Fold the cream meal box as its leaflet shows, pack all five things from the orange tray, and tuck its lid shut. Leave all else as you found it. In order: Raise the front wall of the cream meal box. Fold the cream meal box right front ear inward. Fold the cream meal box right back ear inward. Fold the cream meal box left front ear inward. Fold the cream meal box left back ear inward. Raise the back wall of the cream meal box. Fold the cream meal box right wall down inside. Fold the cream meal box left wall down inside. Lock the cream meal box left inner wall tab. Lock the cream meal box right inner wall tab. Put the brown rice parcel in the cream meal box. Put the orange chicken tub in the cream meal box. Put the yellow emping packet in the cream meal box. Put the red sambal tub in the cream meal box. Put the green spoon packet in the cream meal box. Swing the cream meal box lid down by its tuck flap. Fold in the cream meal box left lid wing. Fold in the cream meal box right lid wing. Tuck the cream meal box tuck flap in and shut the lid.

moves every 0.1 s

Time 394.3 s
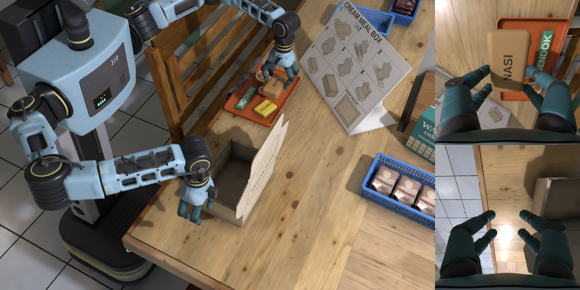C549 R488738406500600500547500588038t519473631i519527631m481527631r481473631e413683388 L551746540501600501412500547052t519535631i519467631m481466631r481535631e493687590

L459498408e522486457
L459498408e522486450
L460498408e521486443
L460498408e519488436
L459498408e515490432
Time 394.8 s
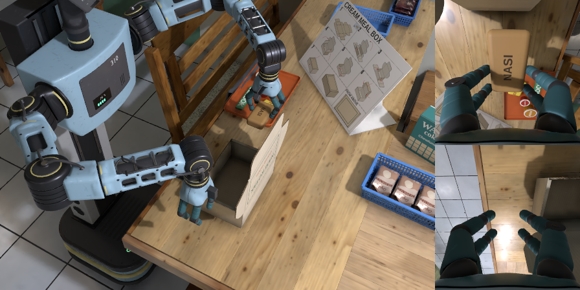C549 R488738406500600500547500588038t519473631i519527631m481527631r481473631e413683388 L536745504500600501412500547052t519535631i519467631m481466631r481535631e501681572

L459498408e511494427
L459498408e505496423
L460499408e499499419
L460500408e492503417
L461506410e485510416
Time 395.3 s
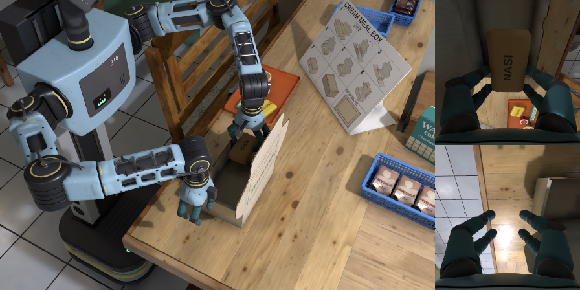C549 R488738406500600500547500588038t519473631i519527631m481527631r481473631e413683388 L522745469500600502412499547052t519535631i519467631m481466631r481535631e503679542

L462517416e480518420
L471542438e483529437
L480563462e488536456
L490567483
L495558494
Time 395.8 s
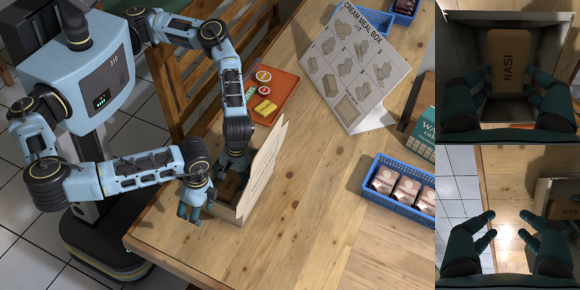C549 R488738405500600500547500588038t519473631i519527631m481527631r481473631e413683388 L512761446500600502411499547052t519535631i519467631m481466631r481535631e497689519

L497541499
L498528501
hold
L499507501
hold
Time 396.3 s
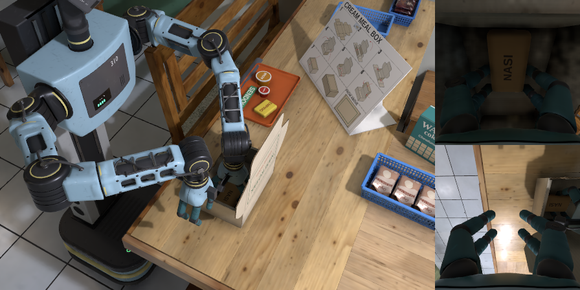C549 R488738406500600500547500588038t519473631i519527631m481527631r481473631e413683388 L512773445500600501412500547052t519535631i519467631m481466631r481535631e497695517

hold
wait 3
L500500502
L500500503
hold
hold
